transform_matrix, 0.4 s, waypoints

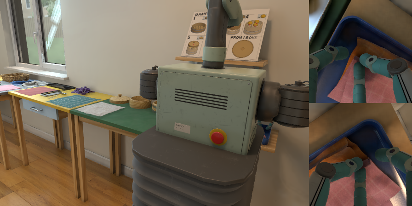R 679 -115 36, 31 -12 -94, -84 -49 -22, 17, tips 0 -5 145, 28 16 147, -11 6 148. L 677 109 32, 31 12 -94, 84 -50 21, 14, tips 0 7 146, 25 -14 147, -7 -6 145. Base. Camera -596 -187 484, 82 50 -28, 53 -85 3
right matrix: 0.440 -0.842 0.312 0.679 -0.862 -0.494 -0.118 -0.115 0.253 -0.217 -0.943 0.036; gripper: 0.017; thumb: 0.000 -0.005 0.145; index: 0.028 0.016 0.147; middle: -0.011 0.006 0.148
left matrix: 0.443 0.843 0.307 0.677 0.860 -0.495 0.119 0.109 0.252 0.211 -0.944 0.032; gripper: 0.014; thumb: 0.000 0.007 0.146; index: 0.025 -0.014 0.147; middle: -0.007 -0.006 0.145
base: 0.000 0.000 0.000

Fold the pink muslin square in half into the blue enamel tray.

right matrix: 0.442 -0.844 0.305 0.679 -0.860 -0.495 -0.124 -0.115 0.256 -0.208 -0.944 0.036; gripper: 0.028; thumb: 0.000 -0.024 0.146; index: 0.017 0.010 0.147; middle: -0.019 0.011 0.146
left matrix: 0.442 0.843 0.307 0.677 0.861 -0.495 0.120 0.109 0.253 0.211 -0.944 0.032; gripper: 0.028; thumb: 0.000 0.024 0.147; index: 0.017 -0.010 0.147; middle: -0.021 -0.011 0.146
